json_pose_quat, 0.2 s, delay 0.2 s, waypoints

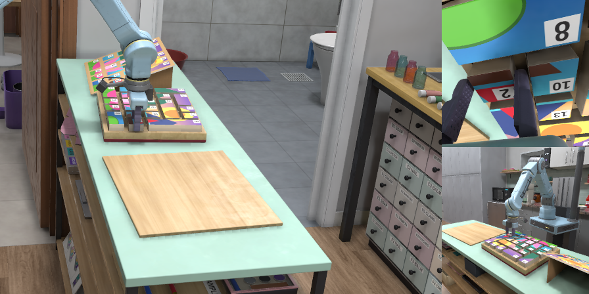R 566 197 47, 0 0 -100, -18 98 0, 46. Base. Camera 678 -1659 763, 6 92 -39, 99 -3 10
{"arm": {"position": [0.566, 0.197, 0.047], "rotation": [0.001, -0.092, 0.996, 0.001], "gripper": 0.046}, "base": [0.000, 0.000, 0.000]}

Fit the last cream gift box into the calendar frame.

{"arm": {"position": [0.566, 0.197, 0.077], "rotation": [0.001, -0.084, 0.996, 0.000]}}
